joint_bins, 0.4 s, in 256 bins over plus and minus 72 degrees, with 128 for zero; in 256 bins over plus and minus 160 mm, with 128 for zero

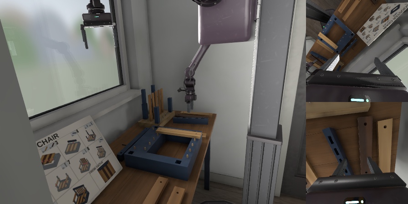R joints 58 53 -120 67 -31 1 -74, 380 -425 85, 0 0 -100, 8 -100 0, 63. L joints 138 36 -135 98 -73 35 99, 504 238 575, 0 0 -100, 68 73 0, 110. Torso joints 945. Base. Camera -117 788 546, 54 -79 -29, -83 -55 -7

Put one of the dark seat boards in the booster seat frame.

118 118 128 101 134 143 124 147 128 128 128 128 128 128 128 255 128 128 128 128
